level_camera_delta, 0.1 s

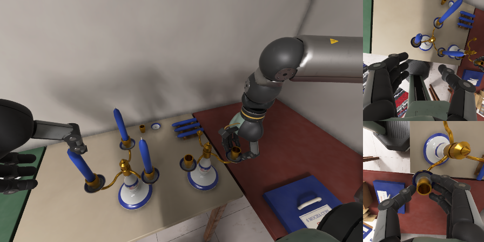R 185 411 325, -1 100 0, -49 0 87, 37, tips 0 -25 144, 23 23 146, 0 29 147, -23 19 145. L -214 218 155, 1 94 34, 89 -17 42, 64, tips 0 42 145, 23 -40 147, 0 -40 147, -23 -40 147. Base. Camera 620, 0 66 75, 100 0 0

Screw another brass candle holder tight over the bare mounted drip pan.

R499500502500444500503t500497501i500503501m500499500r500508501 L500500500500500500501t500500500i500500500m500500500r500501500 B500500500
